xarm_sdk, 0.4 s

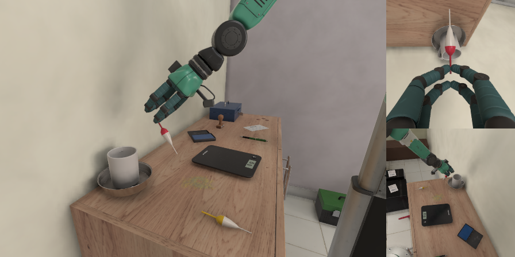R 429 -625 220, 37 -61 -70, 91 38 16, 0, tips 18 -7 147, 18 8 147, -18 6 146, -18 -7 146. Camera 771 -276 337, -79 -53 -31, -56 83 1
arm.set_servo_cartesian([429.0, -624.7, 220.2, 167.3, 44.3, 103.5])
arm.set_gripper_position(0)
arm.move_thumb(18.4, -7.0, 147.0)
arm.move_index(18.4, 7.8, 147.3)
arm.move_middle(-18.4, 5.5, 146.3)
arm.move_ring(-18.4, -6.8, 146.2)

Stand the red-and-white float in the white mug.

arm.set_servo_cartesian([453.6, -687.5, 247.3, 157.7, 62.1, 98.6])
arm.move_thumb(18.4, -1.4, 145.2)
arm.move_index(18.4, -0.4, 144.1)
arm.move_middle(-18.4, 0.2, 144.4)
arm.move_ring(-18.4, -1.1, 144.1)
